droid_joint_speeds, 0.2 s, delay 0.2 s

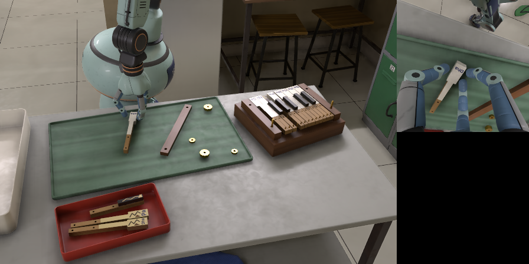R joints 89 28 137 33 17 -122, -25 -335 29, 0 0 -100, 100 3 0, 30, tips 0 -37 146, 13 8 147, -13 8 147. Torso joints 251. Base. Camera 192 -1398 818, -2 78 -63, 100 4 1

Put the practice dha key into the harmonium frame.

[0.00, 0.00, 0.00, 0.00, 0.00, 0.00, 0.79, 0.000, 0.000, 0.000, 0.000, 0.000, 0.000, 0.000, 0.000, 0.000, 0.000, 0.000, 0.000, 0.00]
